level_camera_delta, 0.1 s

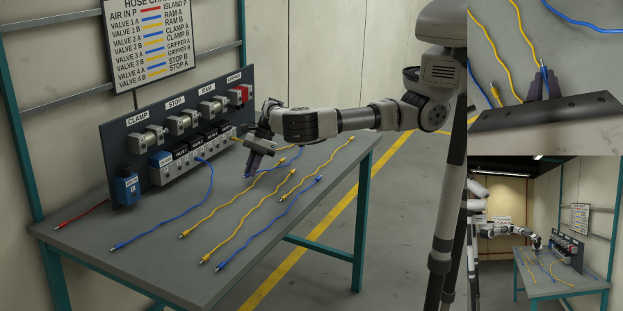R 25 714 1462, -38 87 -33, -66 0 75, 12. Base. Camera 769, -2 41 91, 100 4 0

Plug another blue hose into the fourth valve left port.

R495491530500519500488 B500500500
